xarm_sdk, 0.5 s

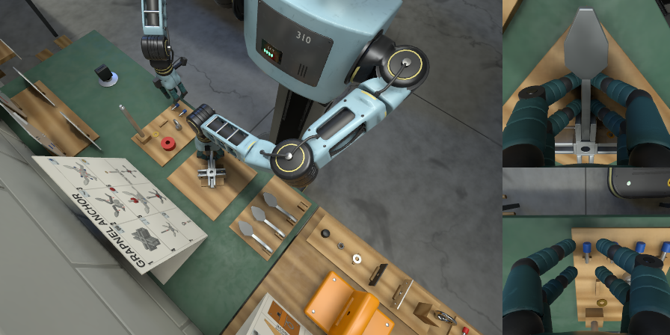R 252 -369 59, 0 0 -100, 2 100 0, 21, tips 19 -19 131, 19 19 131, -19 19 131, -19 -19 131. L 331 -113 19, 0 0 -100, -69 72 0, 4, tips 19 10 130, 19 -10 131, -19 -10 131, -19 10 131. Base. Camera 561 230 843, -31 -22 -92, -63 77 3
right.set_servo_cartesian([251.7, -368.9, 58.8, 179.9, -0.1, 178.9])
right.set_gripper_position(161)
right.move_thumb(18.6, -18.8, 131.2)
right.move_index(18.6, 18.5, 131.1)
right.move_middle(-18.6, 18.5, 131.1)
right.move_ring(-18.6, -18.6, 131.1)
left.set_servo_cartesian([330.7, -112.7, 19.1, 179.9, 0.1, -136.2])
left.set_gripper_position(31)
left.move_thumb(18.7, 10.0, 130.3)
left.move_index(18.6, -10.3, 130.8)
left.move_middle(-18.6, -10.2, 130.6)
left.move_ring(-18.6, 9.9, 130.5)
base.move(0.0, 0.0, 0.0)

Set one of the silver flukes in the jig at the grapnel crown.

right.set_servo_cartesian([251.8, -368.8, 58.8, 180.0, -0.1, 178.9])
right.move_thumb(18.6, -19.0, 131.0)
right.move_index(18.6, 18.9, 131.2)
right.move_middle(-18.6, 18.9, 131.2)
right.move_ring(-18.6, -18.9, 131.2)
left.set_servo_cartesian([331.0, -107.8, 55.2, 179.8, 0.0, -135.7])
left.set_gripper_position(195)
left.move_thumb(18.7, 20.4, 130.9)
left.move_index(18.6, -20.6, 131.2)
left.move_middle(-18.6, -20.3, 131.1)
left.move_ring(-18.6, 20.1, 130.9)
